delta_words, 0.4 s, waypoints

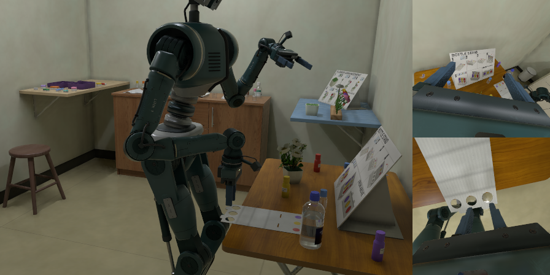R 92 512 1162, -1 100 0, -28 0 -96, 36. L 382 94 1551, 55 37 -75, -79 -6 -61, 110. Base. Camera 576, 1 25 97, 100 -2 0

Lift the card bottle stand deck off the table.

R right 6 down 55 away 2 cw 1 tipright 1 L right 0 B500500500
